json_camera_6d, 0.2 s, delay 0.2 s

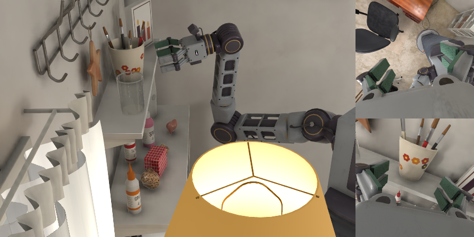R -62 -189 1481, -97 25 0, -13 -50 86, 112. L 593 83 926, 4 86 50, -68 -35 65, 112. Camera 934, -4 -86 -50
{"right": {"position": [-0.062, -0.189, 1.481], "rotation": [-0.214, -0.829, -0.517, -0.134, -0.499, 0.856], "gripper": 0.112}, "left": {"position": [0.593, 0.083, 0.926], "rotation": [-0.733, 0.366, -0.574, -0.679, -0.347, 0.647], "gripper": 0.112}}

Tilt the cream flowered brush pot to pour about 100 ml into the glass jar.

{"right": {"position": [-0.120, -0.167, 1.475], "rotation": [-0.214, -0.828, -0.518, -0.141, -0.498, 0.856], "gripper": 0.112}, "left": {"position": [0.592, 0.083, 0.926], "rotation": [-0.733, 0.365, -0.574, -0.679, -0.348, 0.646], "gripper": 0.112}}
